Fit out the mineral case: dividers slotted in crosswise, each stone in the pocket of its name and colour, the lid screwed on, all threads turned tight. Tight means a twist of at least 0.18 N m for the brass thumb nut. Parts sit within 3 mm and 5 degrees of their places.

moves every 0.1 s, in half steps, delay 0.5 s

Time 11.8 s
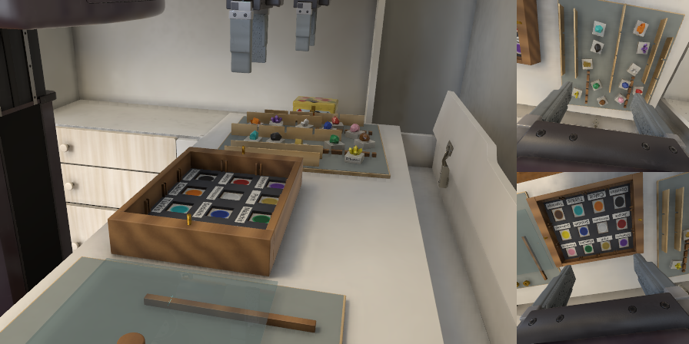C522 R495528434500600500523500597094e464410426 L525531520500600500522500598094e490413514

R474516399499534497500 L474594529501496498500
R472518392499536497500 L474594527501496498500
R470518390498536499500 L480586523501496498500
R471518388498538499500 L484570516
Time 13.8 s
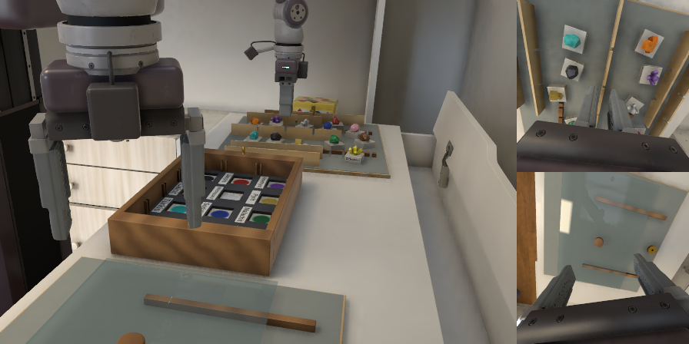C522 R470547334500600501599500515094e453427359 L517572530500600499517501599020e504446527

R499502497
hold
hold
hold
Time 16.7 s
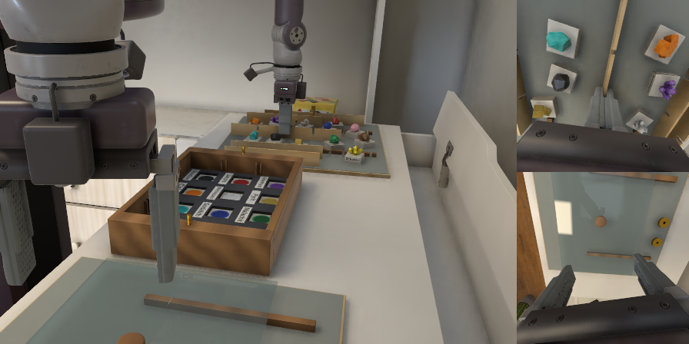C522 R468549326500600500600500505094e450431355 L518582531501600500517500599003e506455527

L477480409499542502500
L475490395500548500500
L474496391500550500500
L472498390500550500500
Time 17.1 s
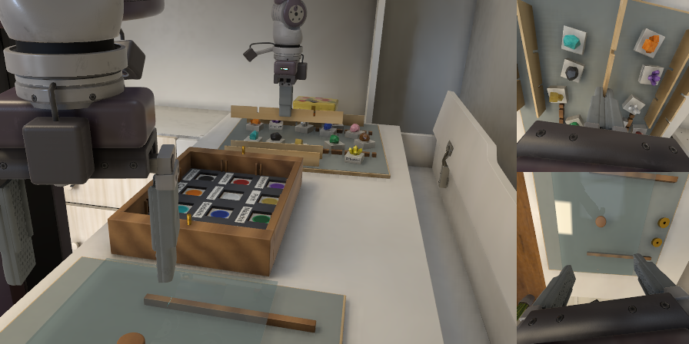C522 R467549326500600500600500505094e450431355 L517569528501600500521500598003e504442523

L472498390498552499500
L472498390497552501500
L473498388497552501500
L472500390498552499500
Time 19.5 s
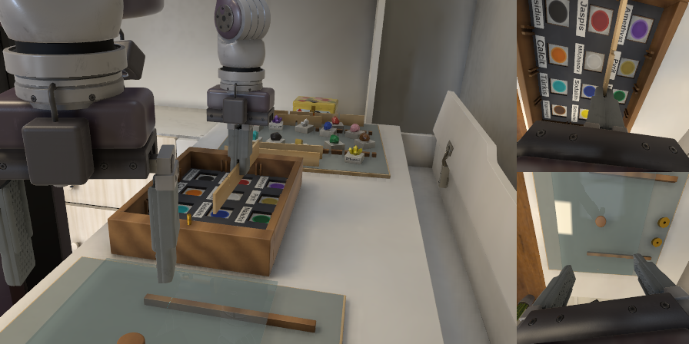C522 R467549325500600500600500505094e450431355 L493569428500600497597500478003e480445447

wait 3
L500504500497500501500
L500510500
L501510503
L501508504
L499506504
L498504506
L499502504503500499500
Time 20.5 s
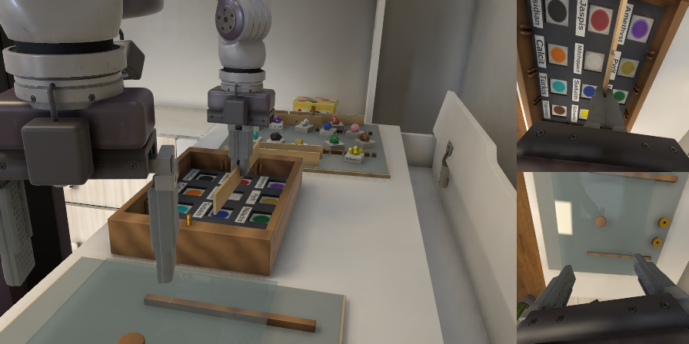C522 R467549325500600500600500505094e450431355 L493570427499600496597500478003e480447447

L499502502504500499500
L499504502504500499500
L497504501504500499500
L497502501
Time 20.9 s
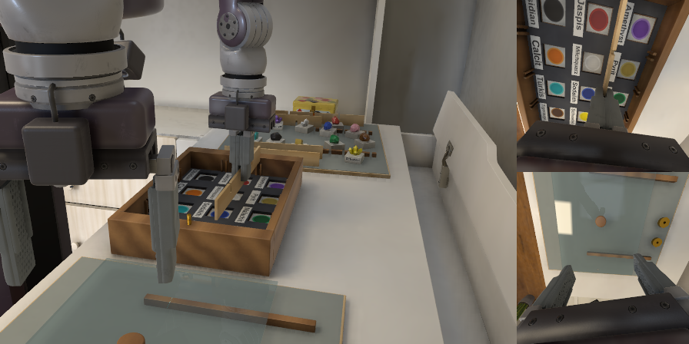C522 R467549325500600500600500505094e450431355 L493572428499600496597500478003e481448447

hold
L497500501
hold
hold
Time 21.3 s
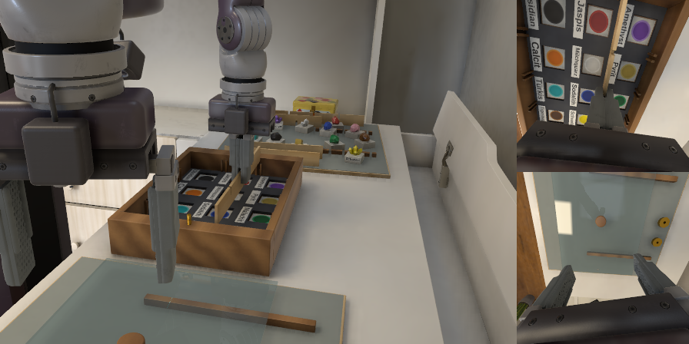C522 R467549325500600500600500505094e450431355 L493573428499600500597501478003e481449445

L499498502
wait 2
L499500502
L499504502
L499506502
L499508502
L499508502
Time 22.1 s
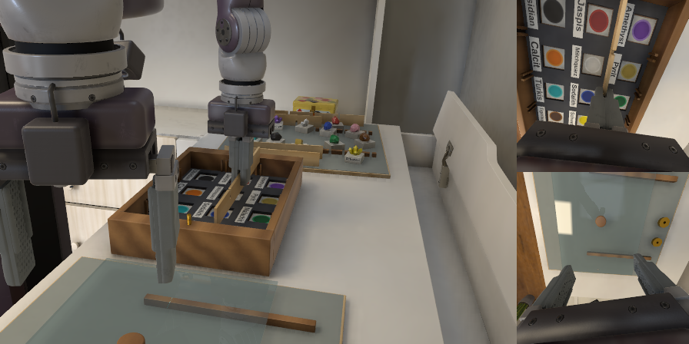C522 R467549325500600500600500505094e450431355 L493574428500600500597500478003e480450445

L497508501
L497508501
L499508502
L499508502
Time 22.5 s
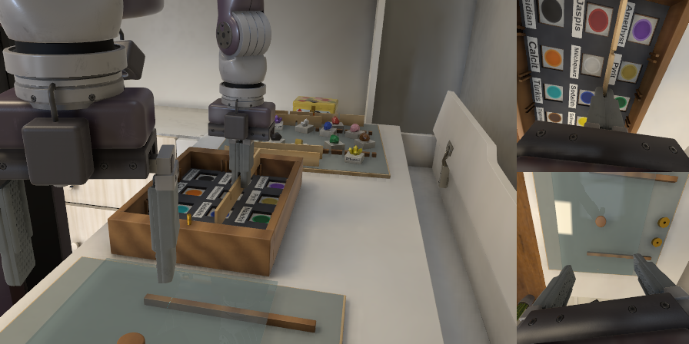C522 R467549325500600500600500505094e450431355 L493575428499600500597500478003e481451445

L499506502
L497506501
L497508501
L499508502
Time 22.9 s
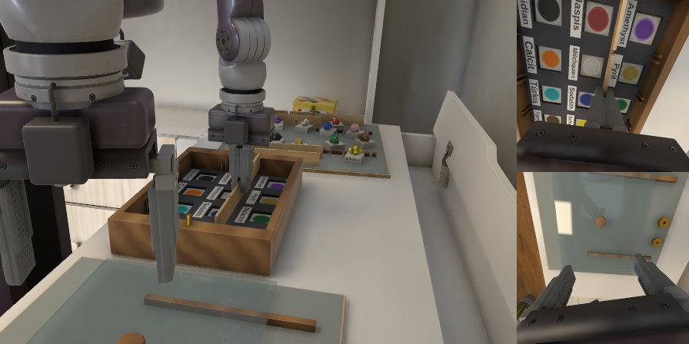C522 R467549325500600500600500505094e450431355 L493577428500600500597500478003e481453445

L499508502
L497506501
L497504501
L497502501498500499500
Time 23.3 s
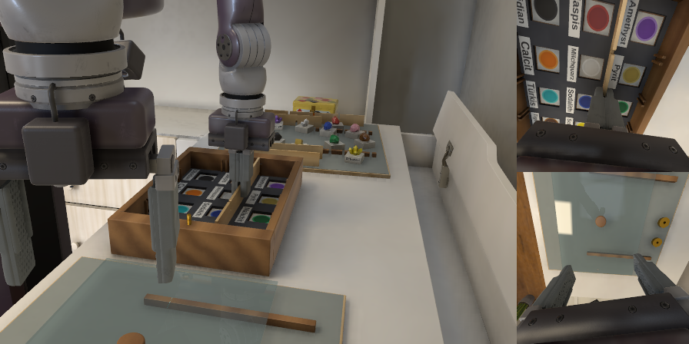C522 R467549326500600500600500505094e450431355 L493579428500600500597500478003e481455444

hold
hold
L499498502500500500500
hold
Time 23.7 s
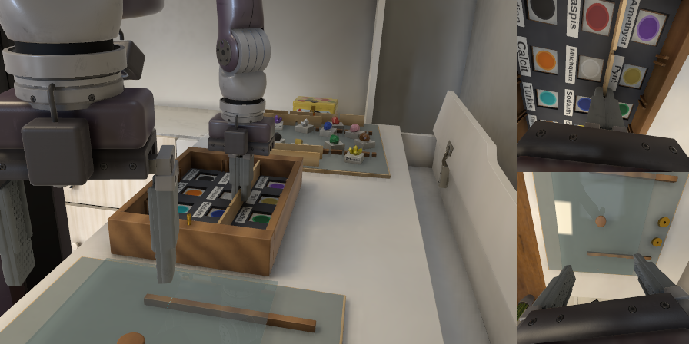C522 R467549325500600500600500505094e450431355 L493580428500600500597500478003e481456444

hold
hold
L497498501500500500510
hold
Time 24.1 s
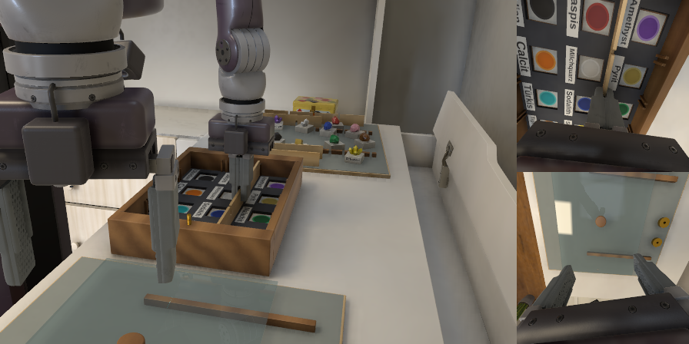C522 R468549325500600500600500505094e450431355 L493580428500600500597500478003e481456444

L499498502
L499480504
L499458504
L497442503
L499436504
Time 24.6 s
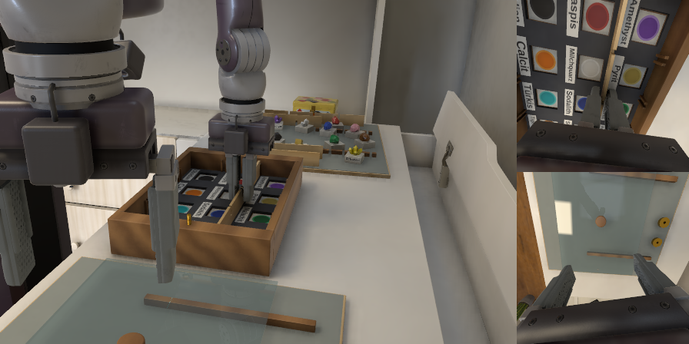C522 R467549325500600500600500505094e450431355 L493580427500600500598500478013e481456444

L507446525500492500500
L518464556499482502500
L527482586499472502500
L535494608500466500507
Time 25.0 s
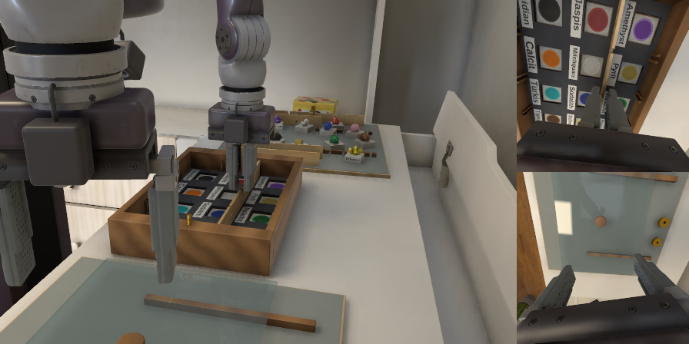C522 R467549325500600500600500505094e450431355 L493573428500600500598500478013e480449445

L536498617500462500500
L536500618502460501500
L537500619503460499500
L535502620501462498500
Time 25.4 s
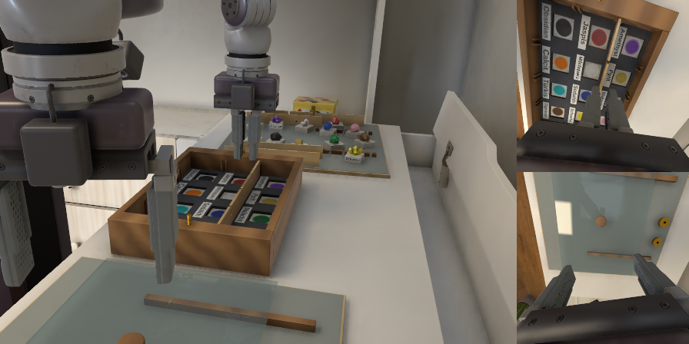C522 R467549325500600500600500505094e450431355 L497564438499600499600501490013e484440453

L535502620500462500500
L534502622500460500500
L534504622500460500500
L533504620500460500500
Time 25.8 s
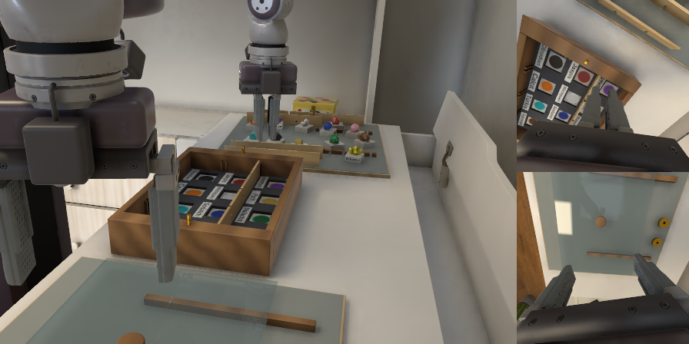C522 R467549325500600500600500505094e450431355 L505564463499600499598501519020e495438470

L533502620500460500500
Re499500502 L535502620503462499500e525506594
L537502621503462499500
L537504621502460501500
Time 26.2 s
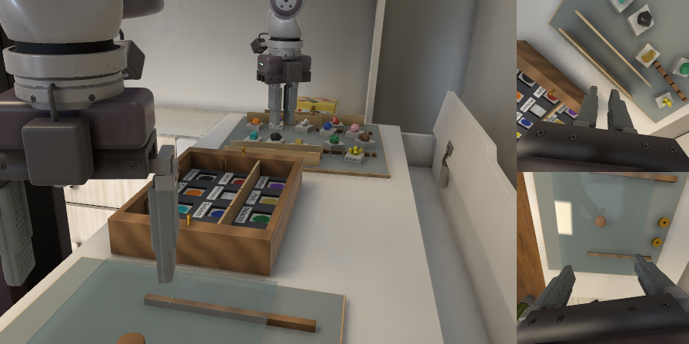C522 R467549325500600500600500505094e450431355 L514564489500600499588501547020e501438492

L537502619502460501500
L537502619502460501500
L537504619503460499500
L537504619503460499500
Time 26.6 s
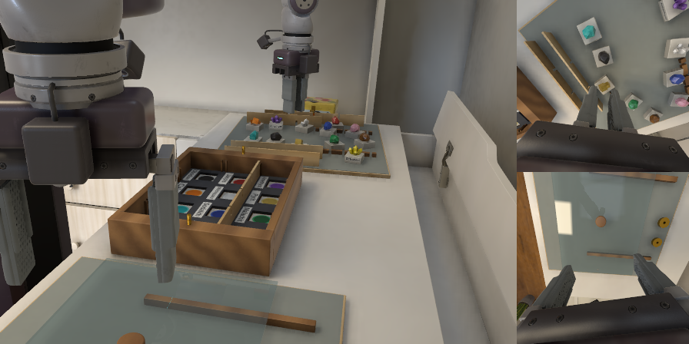C522 R467549325500600500600500505094e450431355 L522564515500600499571501571020e505440514

L535508612502464501500
L533512601502468501500
L526518582503472499500
L520522563503478499500
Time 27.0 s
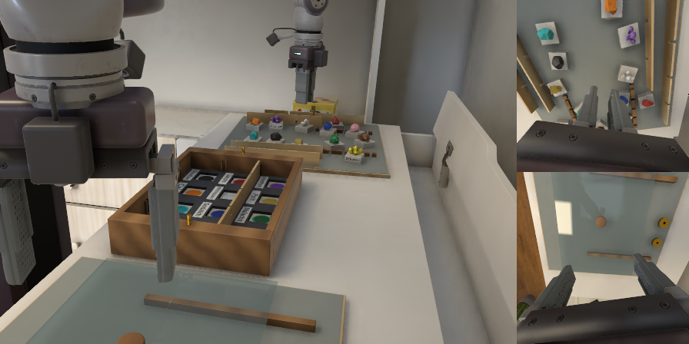C522 R467549326500600500600500505094e450431355 L530565540500600498547502588020e504444531

L512522540503488499500
L505520516
L500514506503498499500
L499506502
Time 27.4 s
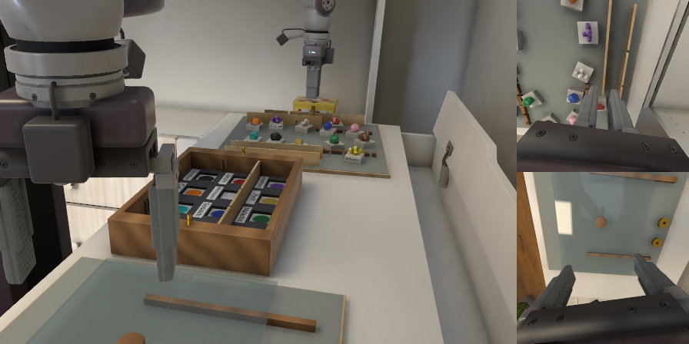C522 R468549326500600500600500505094e450431355 L537568562499600498524502597020e503454543

L500500500
L498500499500500500500
hold
hold
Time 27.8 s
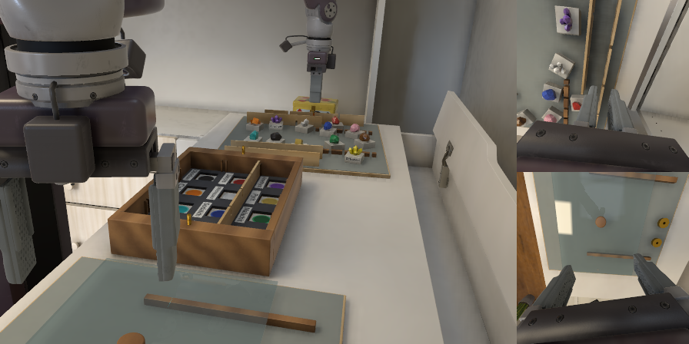C522 R468549326500600500600500505094e450431355 L539572567500600499518501598020e503460545

hold
hold
hold
L499498497
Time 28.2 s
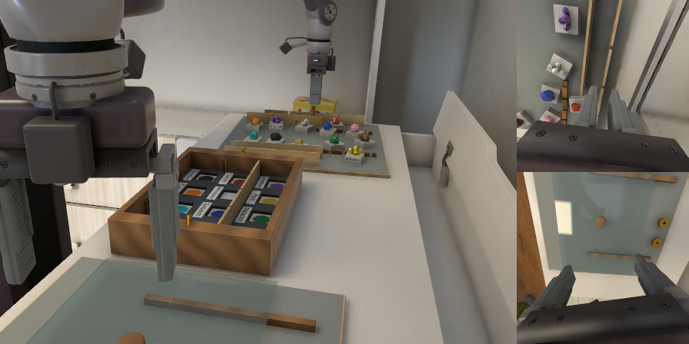C522 R468549326500600500600500505094e450431355 L539573567500600499518501598020e503461545

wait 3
L497512501
L497526501
L497542501
L497550501
L497544501
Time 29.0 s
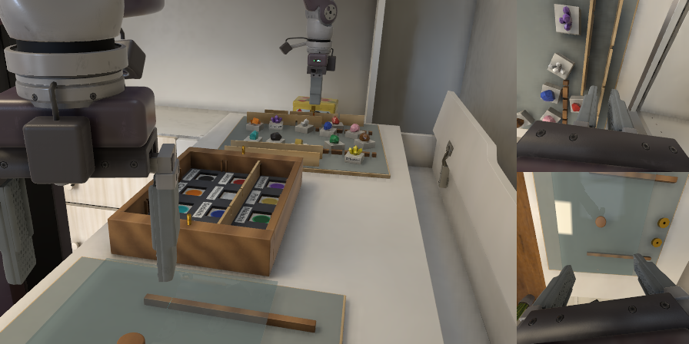C522 R468549326500600500600500505094e450431355 L539573567500600499518501598020e503461545

L497526501501500498480
L498510499
L498502499500500500500
hold
